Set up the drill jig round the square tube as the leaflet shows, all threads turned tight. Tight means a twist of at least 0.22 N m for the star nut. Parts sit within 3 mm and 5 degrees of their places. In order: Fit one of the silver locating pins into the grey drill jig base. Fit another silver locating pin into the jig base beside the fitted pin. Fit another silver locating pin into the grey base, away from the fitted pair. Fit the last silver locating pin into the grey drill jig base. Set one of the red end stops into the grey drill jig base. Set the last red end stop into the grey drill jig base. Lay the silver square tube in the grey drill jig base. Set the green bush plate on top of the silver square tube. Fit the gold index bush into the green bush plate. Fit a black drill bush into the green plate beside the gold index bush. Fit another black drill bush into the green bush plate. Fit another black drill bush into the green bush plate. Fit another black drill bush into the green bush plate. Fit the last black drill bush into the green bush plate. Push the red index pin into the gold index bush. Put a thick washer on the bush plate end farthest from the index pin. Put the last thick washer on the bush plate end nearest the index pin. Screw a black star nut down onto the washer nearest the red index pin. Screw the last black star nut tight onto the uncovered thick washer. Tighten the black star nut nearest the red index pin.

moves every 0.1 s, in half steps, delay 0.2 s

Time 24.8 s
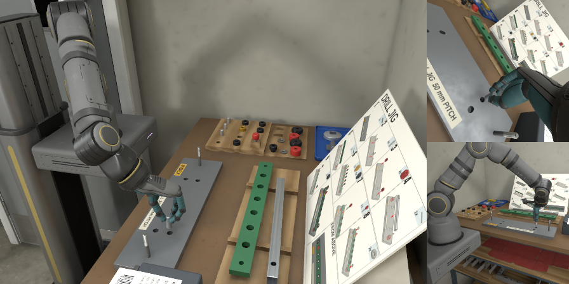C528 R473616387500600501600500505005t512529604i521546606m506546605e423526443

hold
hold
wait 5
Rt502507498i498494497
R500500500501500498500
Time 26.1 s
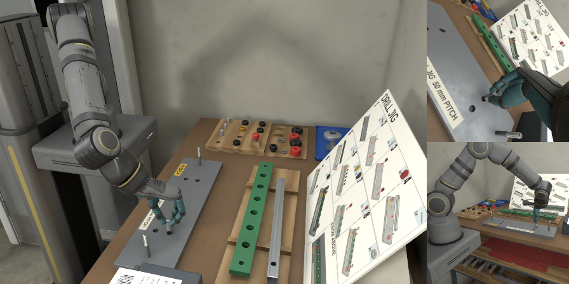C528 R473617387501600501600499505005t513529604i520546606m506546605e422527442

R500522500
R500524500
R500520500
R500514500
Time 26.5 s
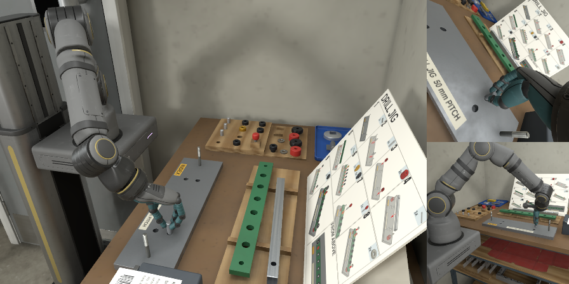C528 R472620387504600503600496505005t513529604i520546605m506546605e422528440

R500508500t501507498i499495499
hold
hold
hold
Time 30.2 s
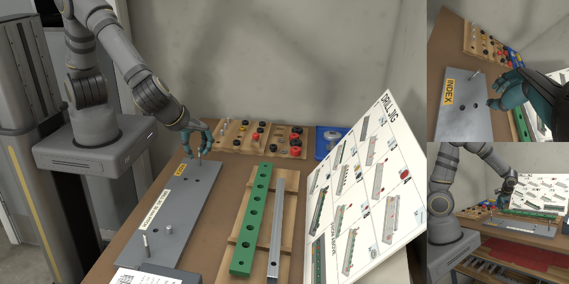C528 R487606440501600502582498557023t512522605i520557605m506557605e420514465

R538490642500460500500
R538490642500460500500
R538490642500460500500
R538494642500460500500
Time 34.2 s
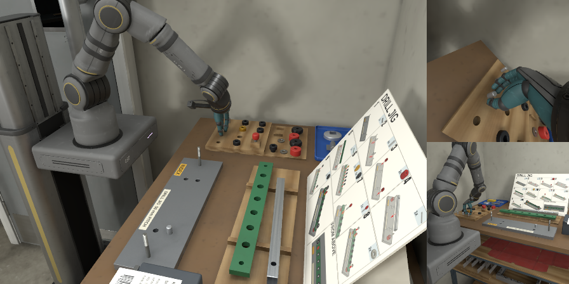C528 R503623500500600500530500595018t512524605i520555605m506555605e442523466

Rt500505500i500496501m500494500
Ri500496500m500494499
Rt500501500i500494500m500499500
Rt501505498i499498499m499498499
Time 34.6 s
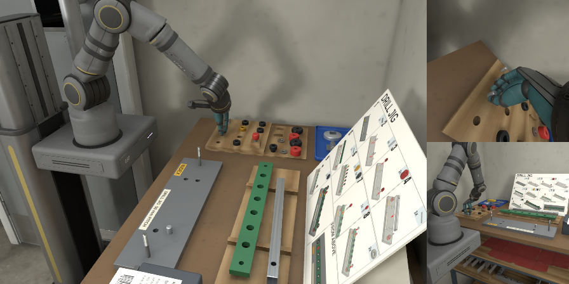C528 R503623500500600500530500595007t512530605i520551606m506548606e442523466

Rt501510497i499497499m499497498
R500496500i499498499
R500482500t501507498
R498462499m500498499
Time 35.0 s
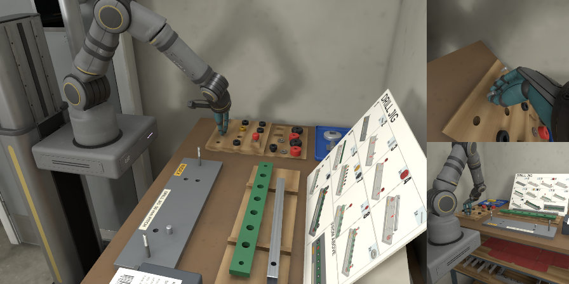C528 R503623500500600500530500595005t513531605i520549606m505546605e442523466

R498434496500502500500i499496498
R496412489500504500500t500505498
R489402466500508500500
R478404437500512500500
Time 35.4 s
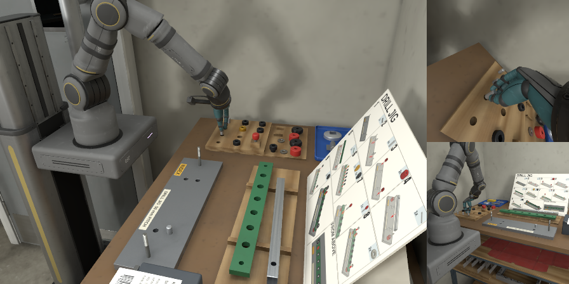C528 R503618500500600500530500595004t513532605i520550606m505546605e439521467

R468424406502516501500
R458446385502516501500t500507498i499495499
R455470373500516503500t500508498
R453486366499516502500
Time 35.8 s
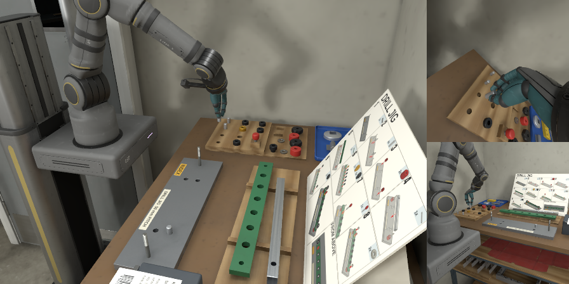C528 R501604492501600500535500594004t512531604i520550605m505546605e428515472

R453498363499516502500
R453502363500518500500
R453504363500518500500t501507498
R453504363500516500500t501505499
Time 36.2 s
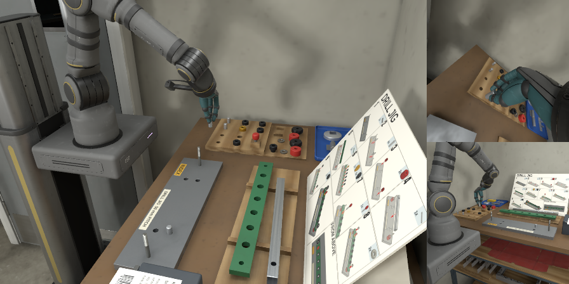C528 R494600472500600500543500590004t512532605i520550606m505546605e422513471

R450506364499516502500
R450506364499516502500m500499500
R450506364499516502500t500506498
R453506363500516500500
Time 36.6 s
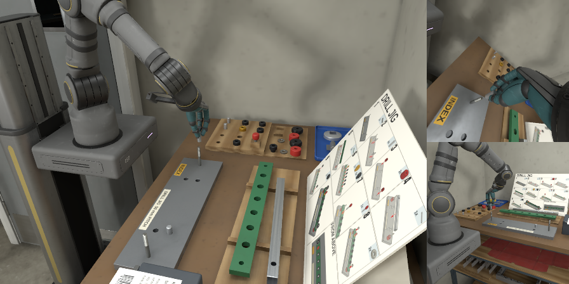C528 R486601451500600500551499586004t512531605i520550606m505546605e421514467

R453506363500516500500
R453506363500518500500
R450506364499518502500
R450508364499518502500
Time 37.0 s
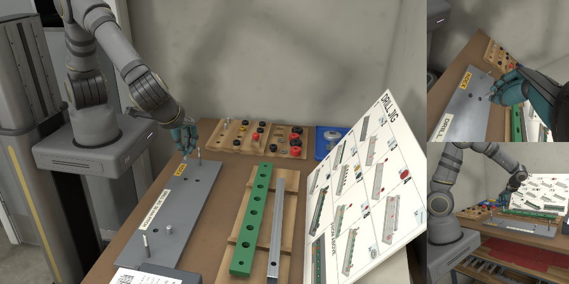C528 R479602430500600501559499581004t512531605i520550606m505546605e422517459

R451512365499516502500
R454520367499516502500
R457534380500516500500
R464550400498514499500
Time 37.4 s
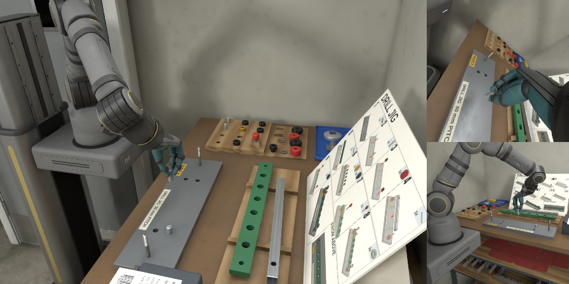C528 R471603408500600501566500575004t512531605i520550606m505546605e422522448

R475562432498512499500t501507498i499495498m500498499
R487566464497510500500
R496558486t501506498
R498544496
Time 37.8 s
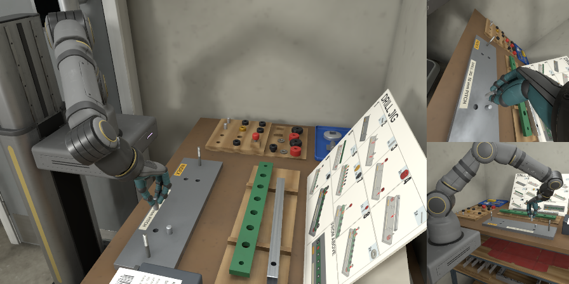C528 R465609391500600501572499570004t512531605i520549606m505546605e423531437

hold
R500512500500500500500i499496499
hold
hold
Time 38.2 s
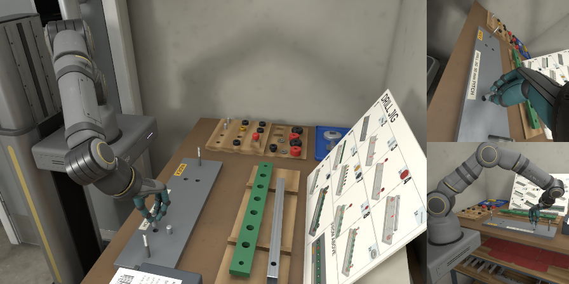C528 R464617389500600500574500568004t512531605i520549605m505546605e423534434

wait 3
R502500501
hold
hold
R503500500501500498500
R501502498505500497500
R500502497507500495500
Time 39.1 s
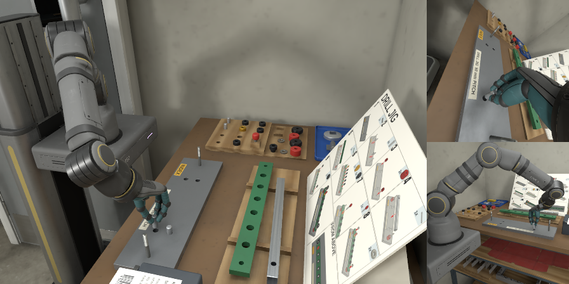C528 R464618390500600500574500568004t512531605i520550606m505546605e423535434

R499504494508500493500
R498514496
R500524497
R500528500
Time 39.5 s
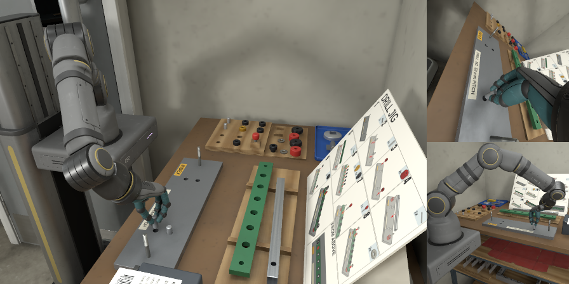C528 R464618389502600503574497568004t512531605i520550606m505546605e423536433

R502526501
R502518501
hold
hold
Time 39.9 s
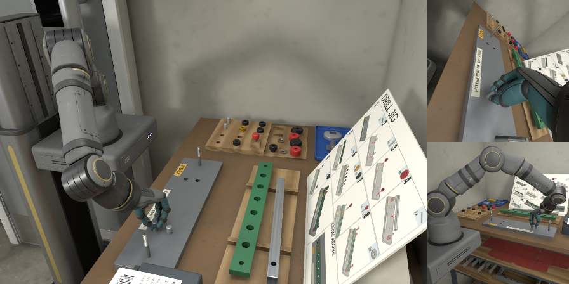C528 R464622389503600504574495568004t512531605i520550606m505546605e423538431

hold
Rt501504499i499497499m500499500
Rt500501500i500499500
Rt500499500i500501500m500501500
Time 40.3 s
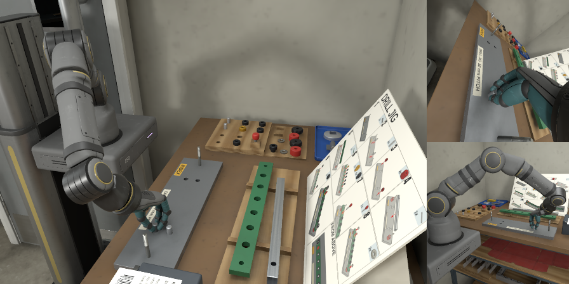C528 R464623389503600504574495568004t512531605i520549606m505546605e423539431

Rt500499500i500502500m500502500
Rt500499500i500502500m500503500
Rt500498500i500503500m500503500
Rt501494500i500505500m500506500
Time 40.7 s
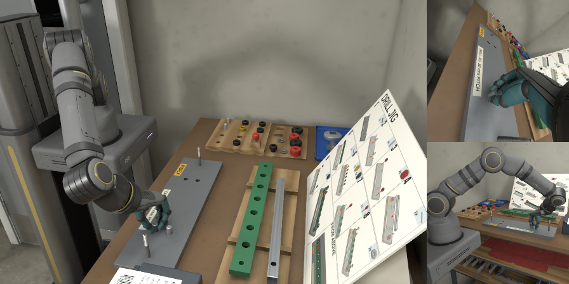C528 R464623389503600504573495568007t512529605i520551606m505547605e423539431

Rt501493500i500506500m500508500
Ri500504500
Ri500501500
hold
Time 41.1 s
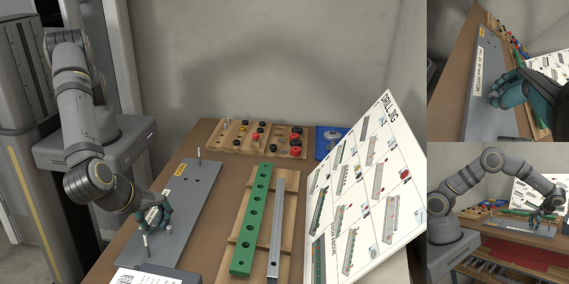C528 R464623389503600504573495568019t512524605i520556606m505554605e423539431

hold
R500496500
R500480500
R502460501
R504432508500496500500
R508414522500490500500
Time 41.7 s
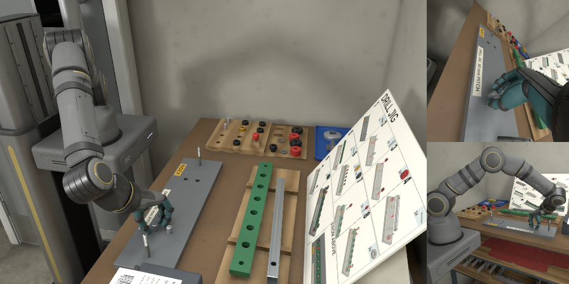C528 R464623389503600504573495568022t512522605i520557606m505556605e423539431

R521416557499480502500
R532430592499470502500
R543450620499464502500
R547468634499462502500
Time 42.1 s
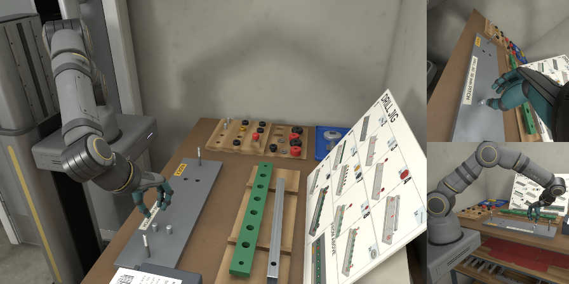C528 R466611392503600504570495571022t512522605i520556606m505556605e422533435

R549482641500462500500
R550490644500462500500
R548494645500462500500
R548496645499462502500
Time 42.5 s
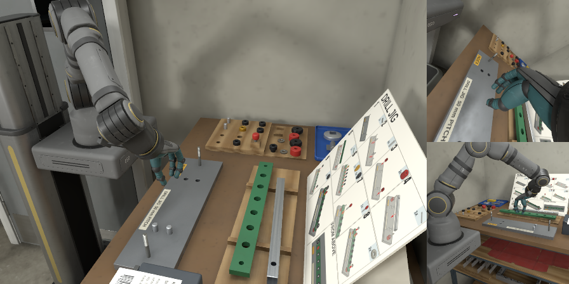C528 R472605412502600503555496583022t512522605i520556606m505556605e423524446

R550496646499462502500
R550496646499462502500
R550496644500462500500
R550494644500462500500
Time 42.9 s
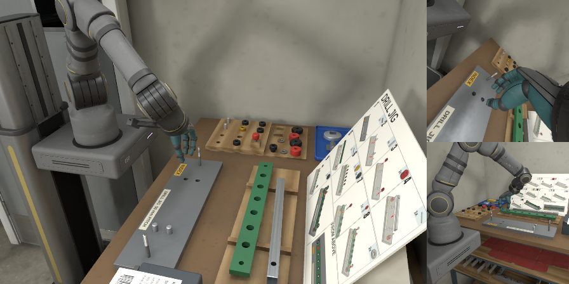C528 R480604434501600503537497593022t512522605i520556606m505557605e425519455

R550494644500462500500
R548494645500462500500
R548496645500462500500
R548496642500462500500
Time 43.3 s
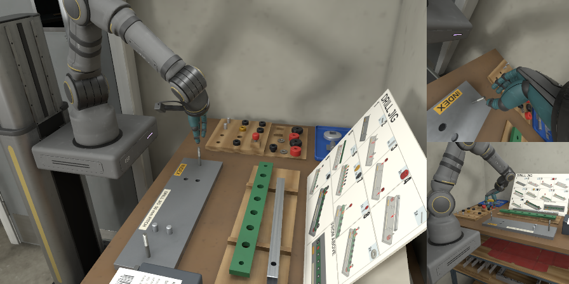C528 R488603457500600502517498598022t512522605i520556606m505557605e427517462

R550496644500462500500
R550496644498462499500
R548500645498462499500
R548506642498462499500
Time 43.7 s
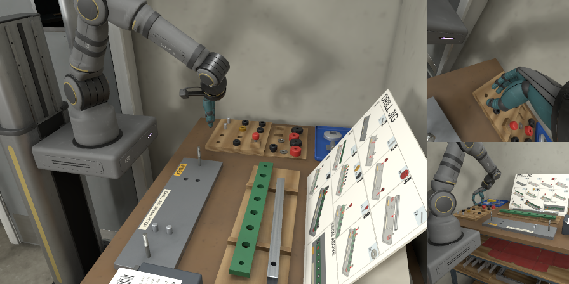C528 R496603479499600501496499600022t512522605i520556606m505557605e433519465

R544520634500464500500
R540536618501466498500
R527556582501472498500
R515566545500478497500
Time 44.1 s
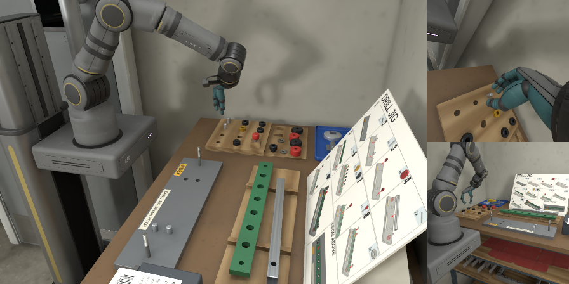C528 R503604502499600500476500597022t512522605i520556606m505557605e443523468

R505560519
R502546504501492498500
R500528500
R498514499500498500500
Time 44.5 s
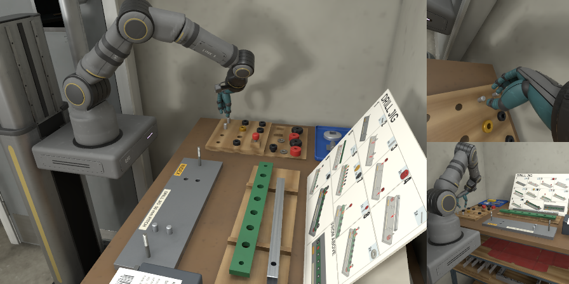C528 R507613512500600500463500593022t512522605i520556606m505557605e452530470

hold
hold
hold
hold
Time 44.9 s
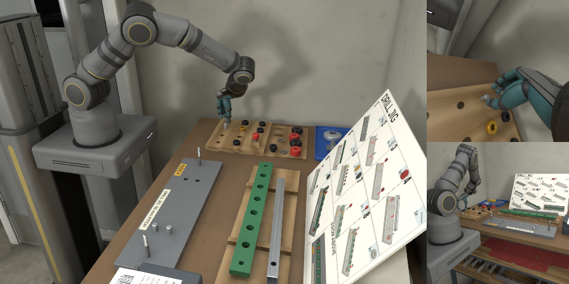C528 R507616513500600500461500592022t512522605i520556606m505557605e454532470

hold
hold
R500498497
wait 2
R500510497
R500520500
R500528500
R500530500
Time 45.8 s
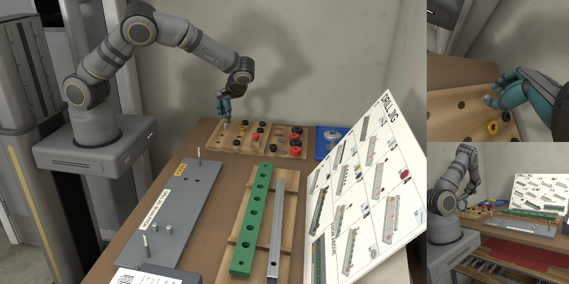C528 R507617512500600500461500592022t512522605i520556606m505557605e454532470

R498526499
R500520497
hold
hold
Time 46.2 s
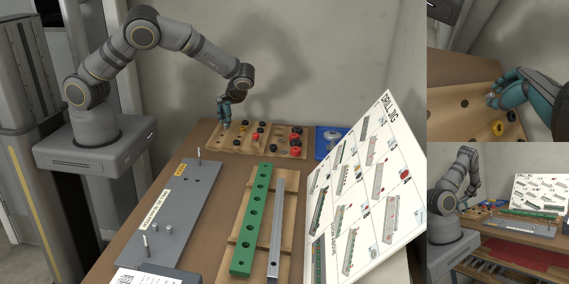C528 R507622512500600500461500592022t512522605i520556606m505557605e456534470

R500502500
hold
hold
hold
Rt500505500i500496500m500497500
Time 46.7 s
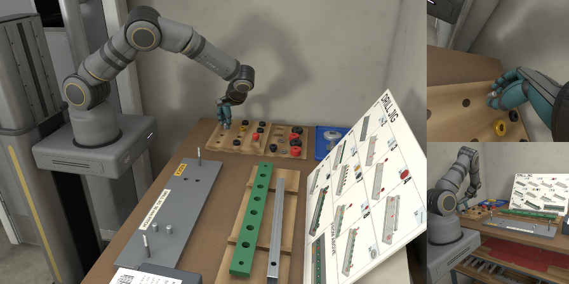C528 R507623512500600500461500592022t512522605i520556606m505557605e456535470

Rt500507500i500493500m500495500
Rt500507500m500495500
Rt500507500i500493500m500495500
Rt500506500i500493500m500495500
Rt500502500m500495500
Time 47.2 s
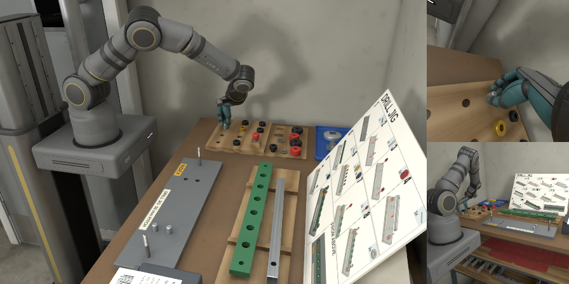C528 R507623513500600500461500592012t512527605i520551606m505552605e456535470

Rt500501499i499498499m500495500
Rm500495500
Rt501507498i499495498m500499499
Rt501512497i499493498m500499498
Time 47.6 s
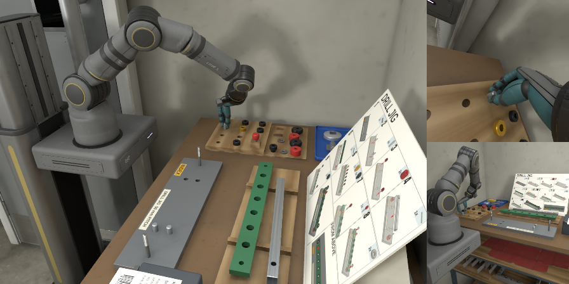C528 R507623513500600500461500592006t512529606i521547607m505547606e456535470

R500496497t501511498
R500480497t501509498m500498499
R499462494500502500500t502508498m500497499
R493442477500506500500
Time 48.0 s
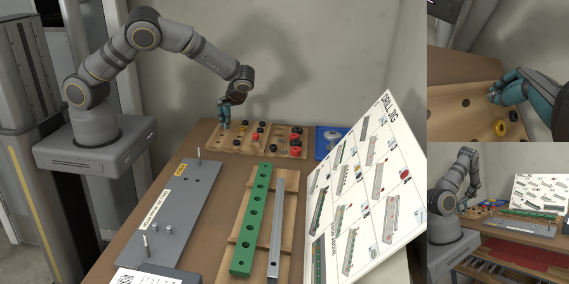C528 R507623512500600500461500592004t511530605i521546606m505547605e456535470

R486430453500512500500
R478430419500518500500
R470438392500520500500
R466450372500522500500t503509497m500496498
